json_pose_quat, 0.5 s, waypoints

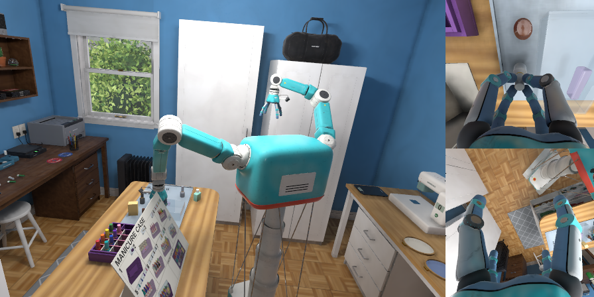R 394 -141 523, 0 0 -100, 0 100 0, 126, tips 0 -73 123, 72 0 123, 0 72 123, -72 0 123. L 158 590 77, -1 1 -100, 94 33 -1, 16, tips 0 15 123, 15 0 123, 0 -15 124, -14 0 124. Base. Camera -978 747 824, 87 -37 -33, -36 -93 8
{"right": {"position": [0.394, -0.141, 0.523], "rotation": [0.001, 0.000, -1.000, -0.001], "gripper": 0.126, "thumb": [0.000, -0.073, 0.123], "index": [0.072, 0.000, 0.123], "middle": [0.000, 0.072, 0.123], "ring": [-0.072, 0.000, 0.123]}, "left": {"position": [0.158, 0.590, 0.077], "rotation": [0.007, -0.577, -0.817, -0.001], "gripper": 0.016, "thumb": [0.000, 0.015, 0.123], "index": [0.015, 0.000, 0.123], "middle": [0.000, -0.015, 0.124], "ring": [-0.014, 0.000, 0.124]}, "base": [0.000, 0.000, 0.000]}

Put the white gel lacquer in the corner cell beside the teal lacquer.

{"left": {"gripper": 0.000, "thumb": [0.000, 0.004, 0.118], "index": [-0.001, 0.000, 0.115], "middle": [0.000, 0.002, 0.115], "ring": [0.002, 0.000, 0.115]}}
